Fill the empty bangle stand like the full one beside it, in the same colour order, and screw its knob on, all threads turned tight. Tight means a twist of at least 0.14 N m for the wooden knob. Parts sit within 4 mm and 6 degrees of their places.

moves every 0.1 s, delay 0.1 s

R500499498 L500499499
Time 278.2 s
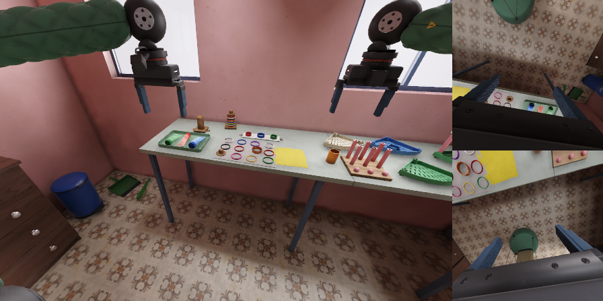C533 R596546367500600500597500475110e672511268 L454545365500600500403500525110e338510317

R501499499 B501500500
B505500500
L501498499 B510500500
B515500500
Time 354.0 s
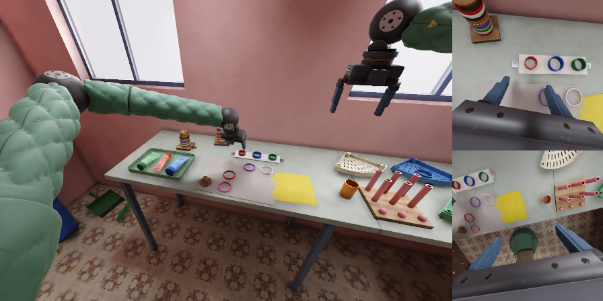C534 R596546367500600500597500475110e672511267 L516611425522587545590500456073e387529363

L560506471500504500500e555504519
L555510473500503500500e553508517
L550515475500503500500e550512515
L535519483e537514511
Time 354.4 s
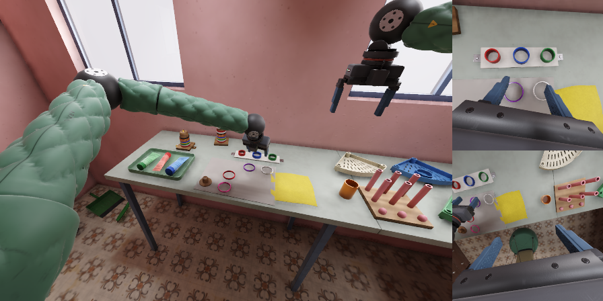C534 R596546367500600500597500475110e671511267 L541615413524587544587501451073e408529370

L520520489500501499500e525516508
L508514494
hold
hold
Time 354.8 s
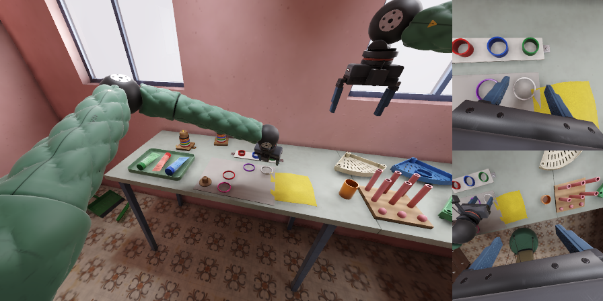C534 R595546367500600500597500475110e671511267 L552623408525587543586500450073e418533373

hold
hold
hold
L498499500
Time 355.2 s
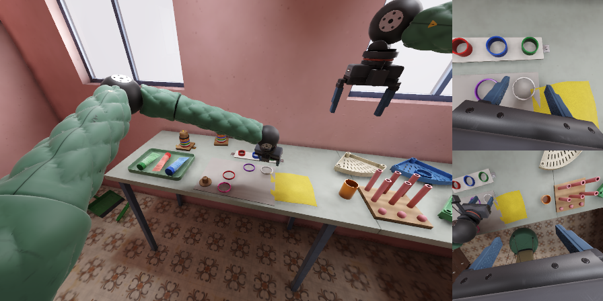C534 R596546367500600500597500475110e671511267 L552623408525587543586500449073e418533373

L497499500
L497498500
hold
hold
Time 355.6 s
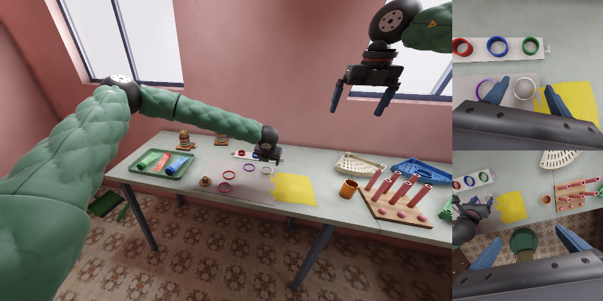C534 R596546367500600500597500475110e671511267 L551623408525587543586500449073e418533373

hold
L499510499
L498521498
L498527498
L499522499
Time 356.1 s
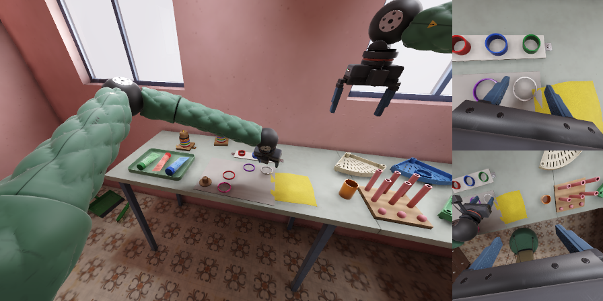C534 R596546367500600500597500475110e671511268 L551627408525587543586500450073e418536374

L499514499
L499506499
hold
hold
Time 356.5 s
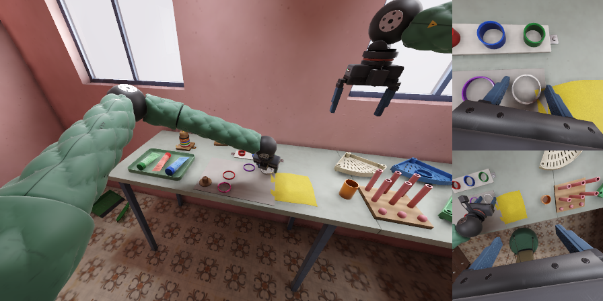C534 R596546367500600500597500475110e671511267 L551634407525587543586500449073e419540374

L499498500500500500484
hold
hold
hold
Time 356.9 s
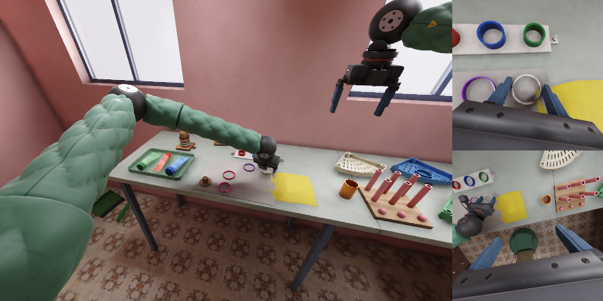C534 R596546367500600500597500475110e671511267 L551634408525587543586500449059e419540375

hold
hold
L499482499500500500497e501491499
L497464500
L491446503
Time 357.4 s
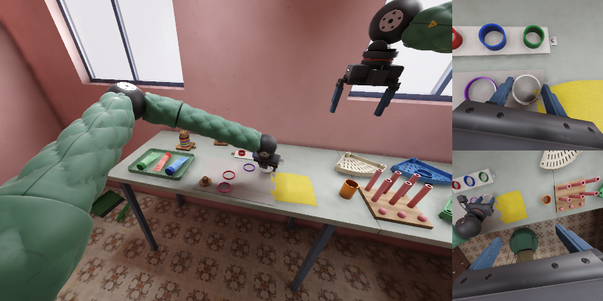C534 R596546367500600500597500475110e671511267 L551630408525587543586500449059e419538374

L481442508500499500500
L466447516500498500500e470479489
L453459523500497500500e461485487
L443473529500497500500e455495486
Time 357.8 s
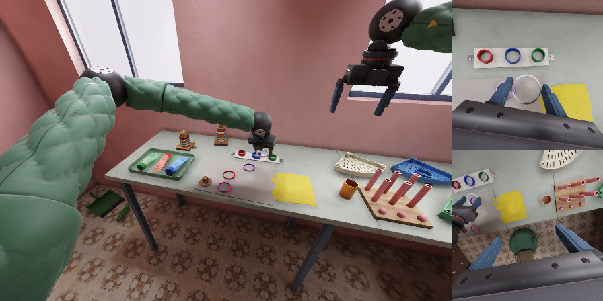C534 R596546367500600500597500475110e671511268 L541608413524587544587500451059e409527370

L437484533500497500500e453502485
L434493534500496500500e455508485
L435497534500496500500e458511485
L435498533500496500500e461512485
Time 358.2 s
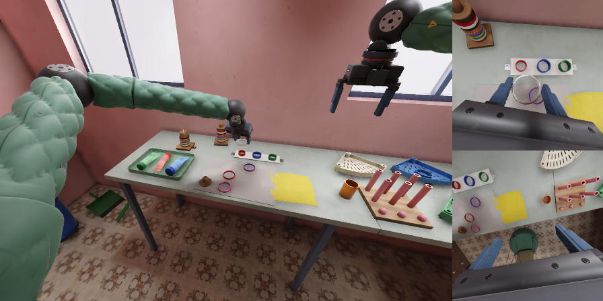C534 R596546367500600500597500475110e672511267 L517603426522587545589500455059e389525363

L434499533500496500500e463512484
L434499533500496500500e466512484
L435499533500496500500e472512486
L436498533500496500500e474511486
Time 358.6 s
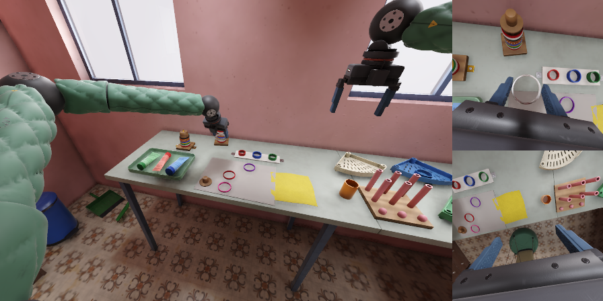C534 R596546367500600500597500475110e672511267 L490603441520587546592500460059e372529355

L436499533500496500500e477512487
L435499533501496500500e481512489
L436498533501496501500e484510490
L435498533500496501500e487510492
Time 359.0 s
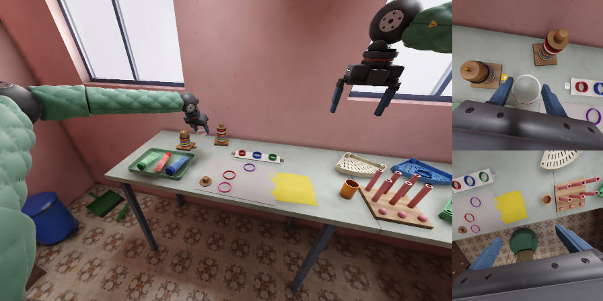C534 R596546367500600500597500475110e672511267 L463603455518587547594499465059e360533347

L440498530500496500500e491510495
L450498525500497500500e495509498
L465498517501498500500e500507502
L482498509
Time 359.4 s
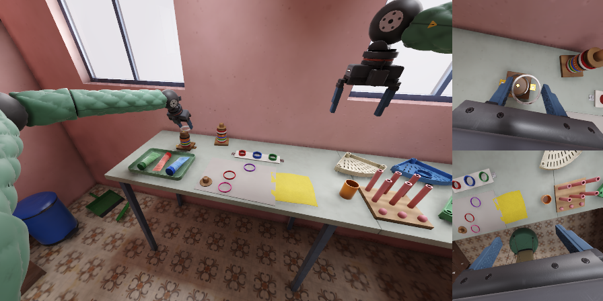C534 R596546367500600500597500475110e672511267 L440603467516587547595499469059e353536343

hold
L501497499500499501500
hold
hold
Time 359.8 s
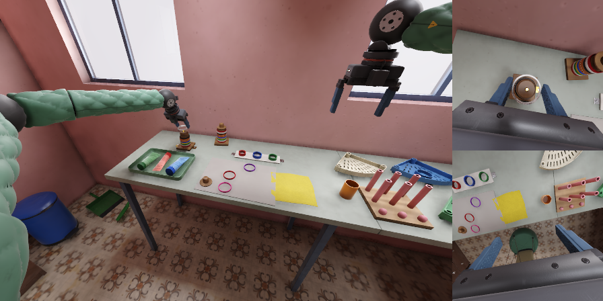C534 R596546367500600500597500475110e672511267 L437603469515587548596500471059e352537342

hold
hold
L502498498
L503497497
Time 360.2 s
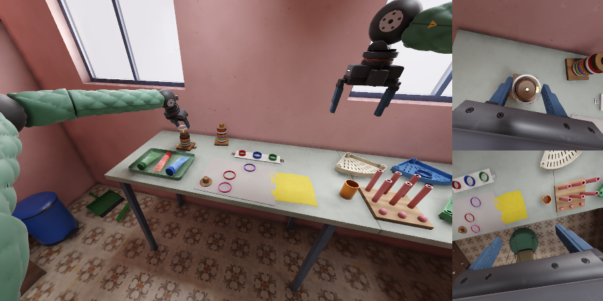C534 R596546367500600500597500475110e672511267 L437603469514587548596500471059e352537342

hold
hold
hold
L500510499
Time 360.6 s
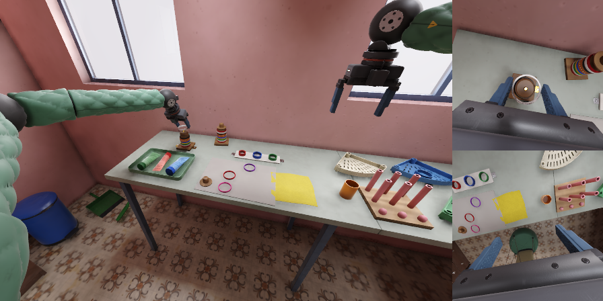C534 R596546367500600500597500475110e672511267 L438603468514587548596500471059e352537342

L500522499
L500529499
L501524499e508508508
L501515498
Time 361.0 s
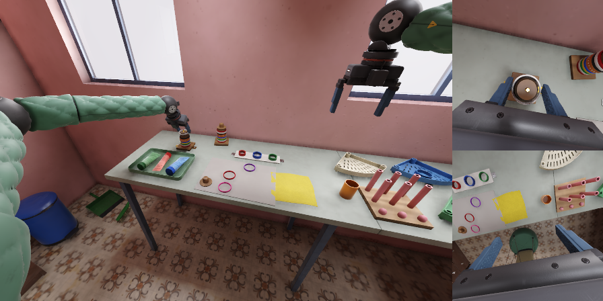C534 R596546367500600500597500475110e672511267 L438612469514587548596500471059e353540343

L501505498501500500513
hold
hold
hold
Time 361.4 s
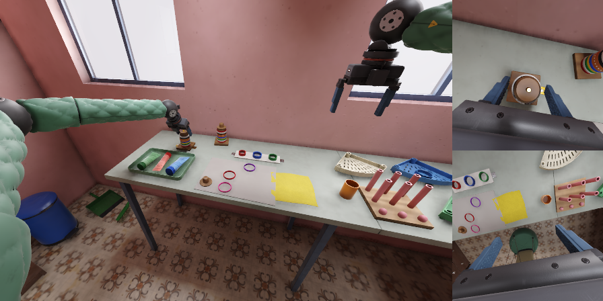C534 R596546367500600500597500475110e672511267 L438615468514586548596500471072e353540343

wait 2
L502485488500501500500
L507475476
L522475462500501500500
L539487453500502500500e501494500
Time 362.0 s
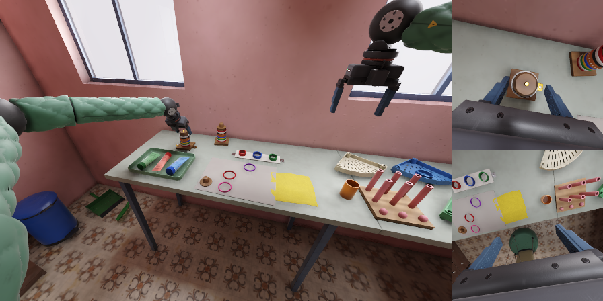C534 R596546367500600500597500475110e672511267 L439611464515586548595500470072e350539340

L550497448499503500500e507493505
L553503448499503500500e511494509
L555505448499503500500e515497513
L556505448500504500500e519496516
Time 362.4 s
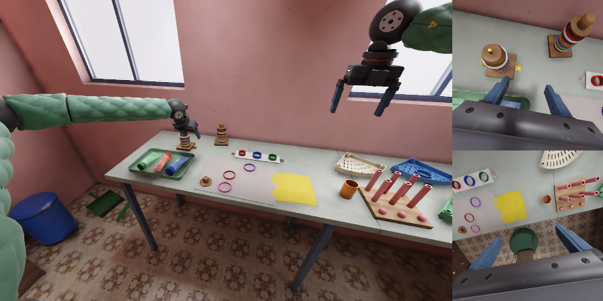C533 R596546367500600500597500475110e672511268 L456608445516587547594500467072e350536340

L555504448500504500500e522496518
L554504448500503500500e525496520
L553505449499503500500e528497522
L552507450499503500500e533496524
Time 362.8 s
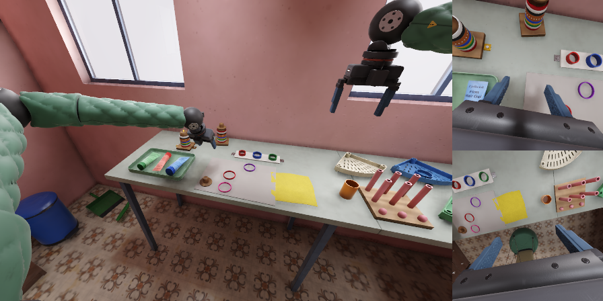C534 R596546367500600500597500475110e672511268 L479611424518586547593500463072e356534345

L550511453500503500500
L543515459500502500500
L532521469500502500500
L520522480
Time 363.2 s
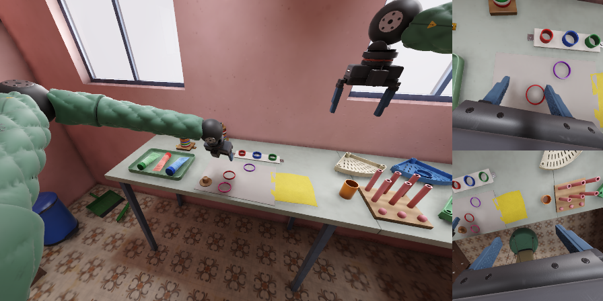C534 R596546367500600500597500475110e672511268 L498616405520587546592500460072e368533354

L508515490
hold
L499499499
hold
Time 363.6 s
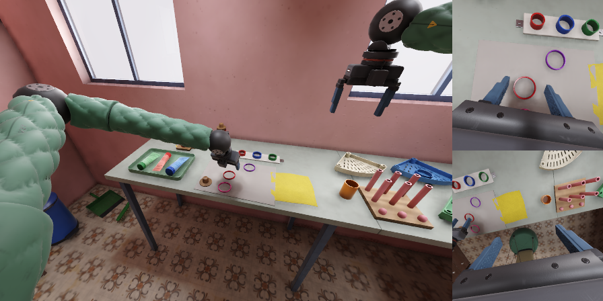C534 R596546367500600500597500475110e672511267 L504622399520587546591500459072e373536357

hold
hold
L499499500
L498499501
hold
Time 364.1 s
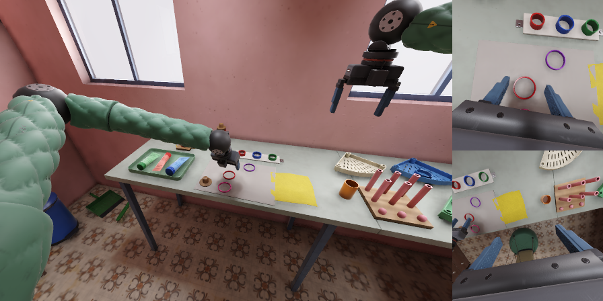C534 R596546367500600500597500475110e672511268 L504622399520587546591500459072e373536357

hold
hold
L500510498
L500521498e506510506
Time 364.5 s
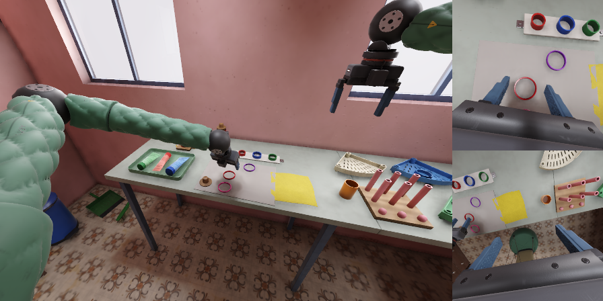C534 R596546367500600500597500475110e672511268 L504622400520587546591500459072e373536357

L500526498
L500521499
L500515499
L500506499
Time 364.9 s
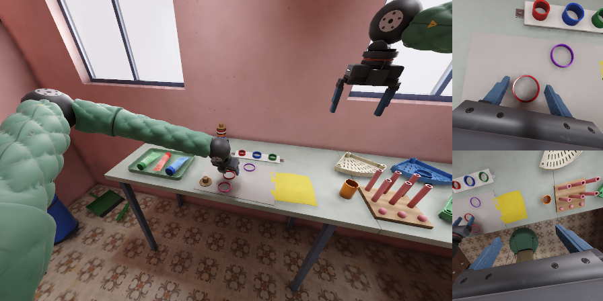C534 R596546367500600500597500475110e672511267 L504632399520587546591500459072e374540359

L500501499
hold
L499499499500500499484
hold
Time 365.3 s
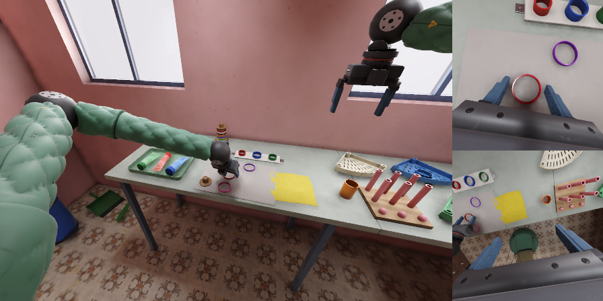C534 R596546367500600500597500475110e672511267 L504634399520587546591500459072e375542359

hold
hold
hold
hold
L500482500500500500497
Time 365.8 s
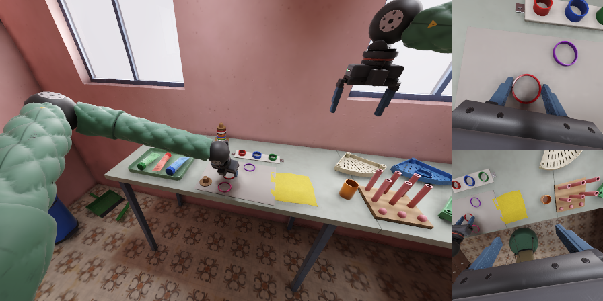C534 R596546367500600500597500475110e672511267 L504634399521586546591499459059e374542359

L499465501
L494449505
L486443511e487474487
L475447523500499500500
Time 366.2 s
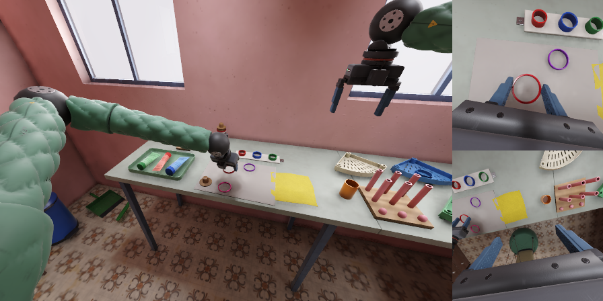C534 R596546367500600500597500475110e672511267 L503622400521586546591500459059e372536357

L466456535500498501500
L457473543500497500500
L453483548500497500500e480503486
L450492550500497500500e482507488
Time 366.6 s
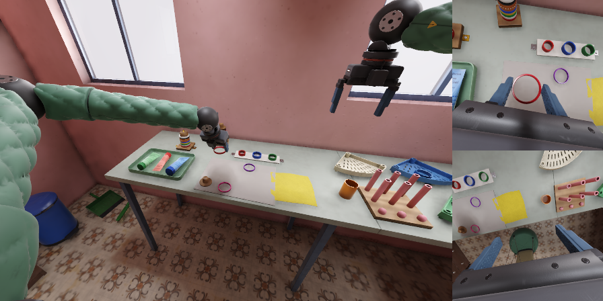C533 R596546367500600500597500475110e672511268 L490605414520587546592500461059e362530349

L451495550500497500500e488507492
L450499550500497500500e490509494
L451498550501497500500e494508497
L450499550501497501500e496510499
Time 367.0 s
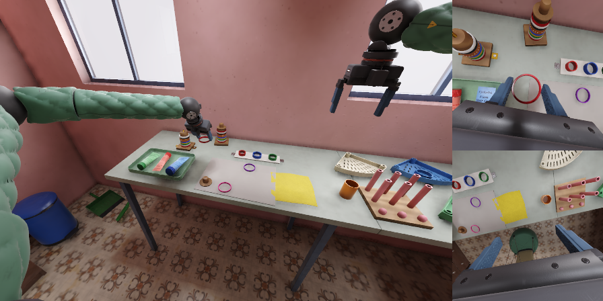C534 R596546367500600500597500475110e672511268 L470603435518587546593499464059e354533343

L450498551501497501500e500508502
L452499549500497500500e504507505
L454498546500497500500e506507507
L462499537e508505508
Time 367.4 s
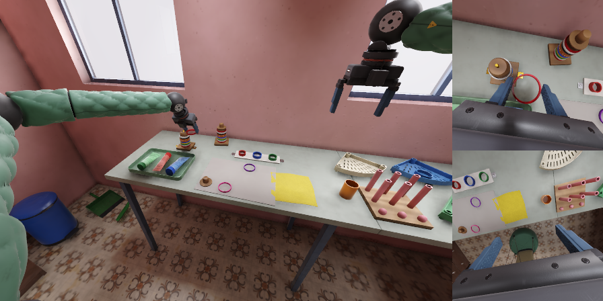C534 R596546367500600500597500475110e672511267 L450603456516587547595500468059e352535341

L474497526501498500500e508505508
L487497513e508504508
L496497504
hold
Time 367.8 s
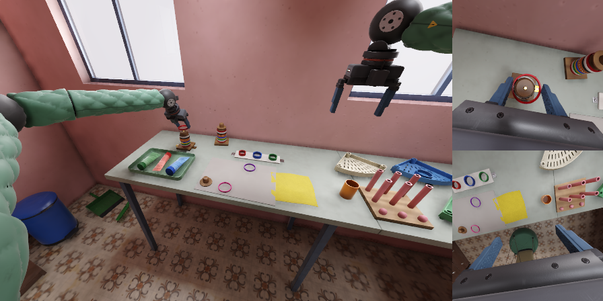C534 R596546367500600500597500475110e672511267 L438603468515587547596499471059e352537342

L501498498
hold
hold
L502498498
hold
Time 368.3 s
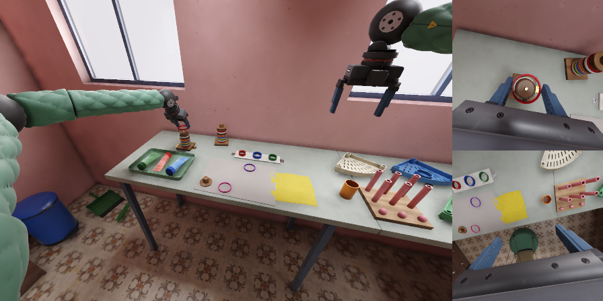C534 R596546367500600500597500475110e672511267 L438603468515587547596500471059e352537342

L502497498
hold
hold
hold
L500508498
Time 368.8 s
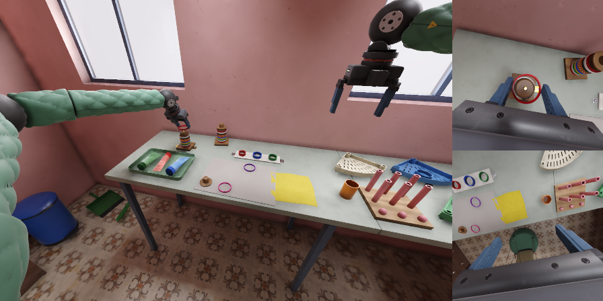C534 R596546367500600500597500475110e672511267 L438603468515587547596500471059e352537342

L500518498
L499523498
L500519499
L500512498
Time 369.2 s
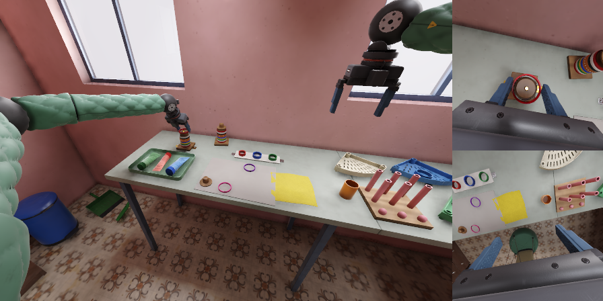C534 R596546367500600500597500475110e672511267 L438610468515587547596500471059e352540343

L501504498500500500513
hold
hold
hold
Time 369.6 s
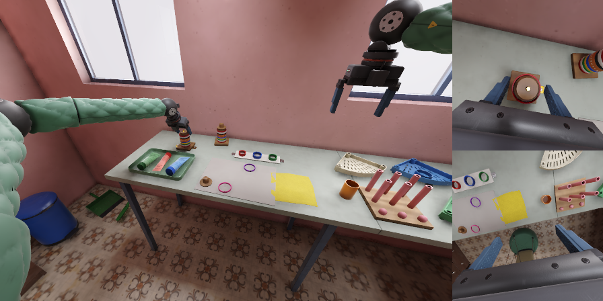C534 R596546367500600500597500475110e672511267 L438613468515587547596499471072e352541343

hold
hold
L500487489500497501500e503492501
L501477477499492501496e498490496
L507477462496480501500e499499499
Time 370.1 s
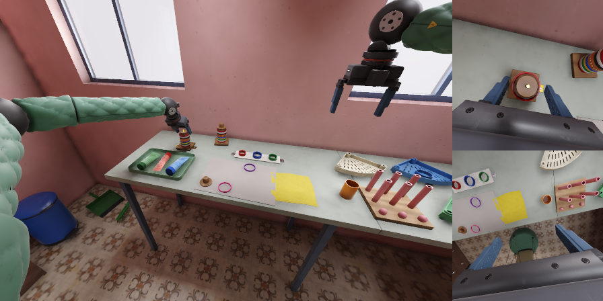C534 R596546367500600500597500475110e672511267 L438611465513587548596500473072e352540342

L514487452492468501500
L521497448490460500497
L524502448490457499497
L525506447490456497497e523492518
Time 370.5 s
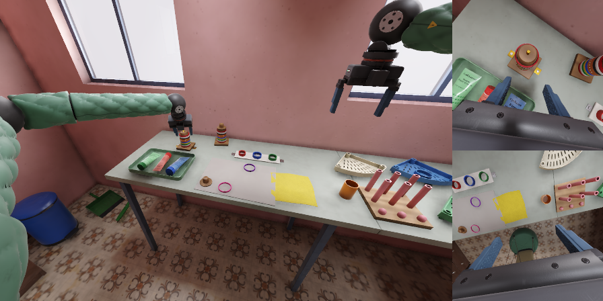C533 R596546367500600500597500475110e672511268 L443607447493591540598499519065e351538342

L525505446490456496497e524492518
L526504445491456495497
L526505446492457494497
L528506447493457492497e513504511
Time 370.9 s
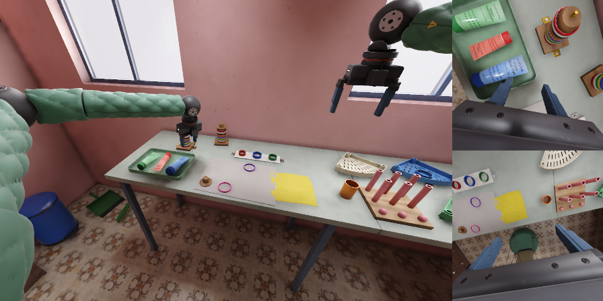C534 R596546367500600500597500475110e672511267 L453609425481596520569499572059e357534346

L528506448494457491497e511504509
L529506448496456490497e507505506
L529508448497456490497
L530512449499456490497
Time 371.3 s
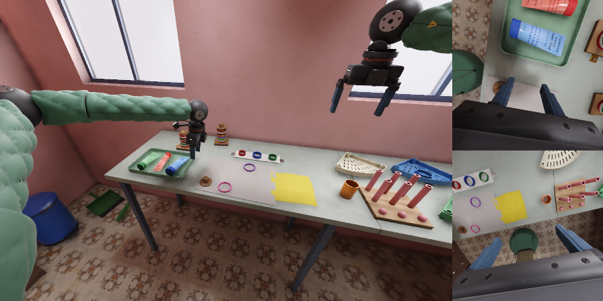C534 R596546367500600500597500475110e672511267 L464612405487599503514499599053e359535348

L529517452500459490497e501512503
L522522463500468492497e501511503
L514522477500480495496
L507515489500490497500
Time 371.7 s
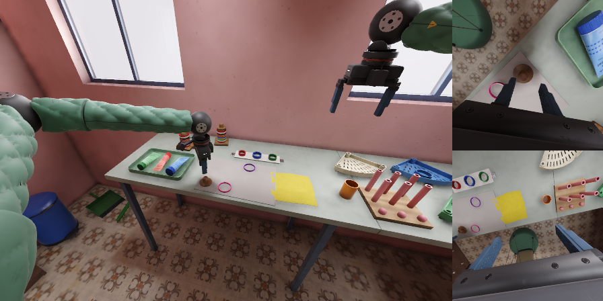C533 R596546367500600500597500475110e672511268 L474619388498600500464499593046e357539348

L503506495
hold
hold
hold
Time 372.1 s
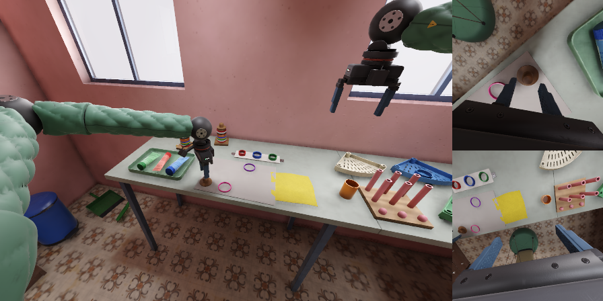C534 R596546367500600500597500475110e672511268 L475622386500600500459500591046e357541347

hold
hold
L500499500
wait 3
L500509499
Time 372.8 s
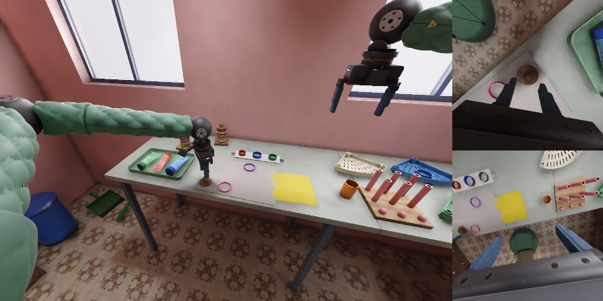C534 R596546367500600500597500475110e672511268 L475622387500600500459500591046e357541348

L500520499
L500525499
L500522500
L500514499
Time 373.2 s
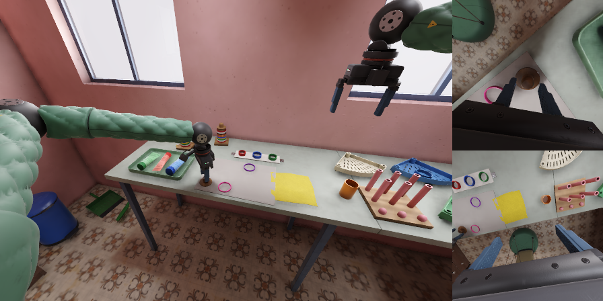C533 R596546367500600500597500475110e672511268 L475629387500600500459500591046e358544349

L500506499
hold
hold
L500499499500500500472
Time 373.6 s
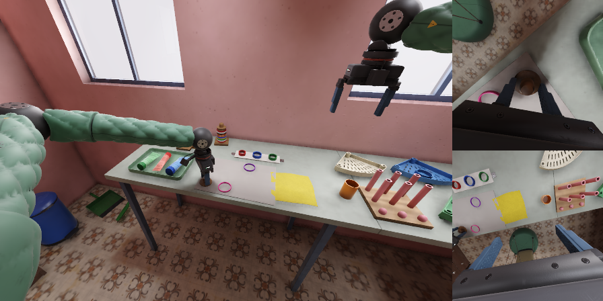C534 R596546367500600500597500475110e672511267 L475633387500600500459500591046e358546349

L500499499
hold
hold
hold
